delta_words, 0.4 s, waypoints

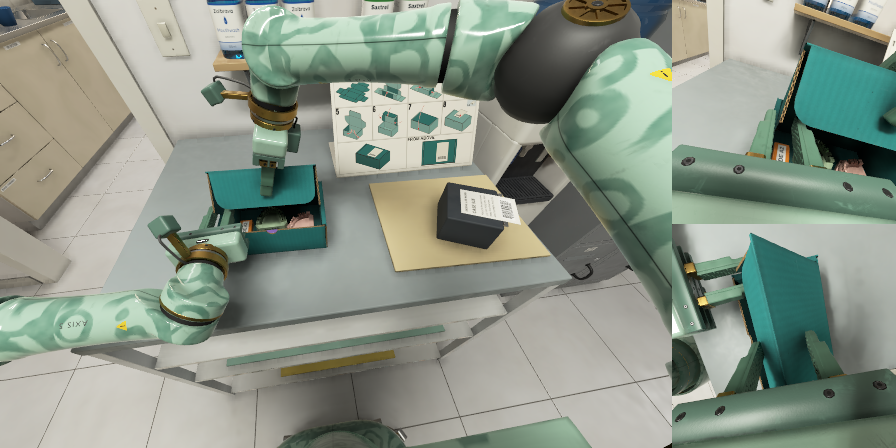R -130 293 359, -28 96 3, -11 -6 99, 52. L -225 347 322, -17 16 97, 98 -5 18, 21. Base. Head -8 50. Camera 454, 0 77 64, 100 0 0

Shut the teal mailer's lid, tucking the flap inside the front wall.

R right 2 down 15 near 9 tipaway 10 tipleft 1 close 2 L left 33 up 12 near 32 tipaway 0 B500500500 E500500
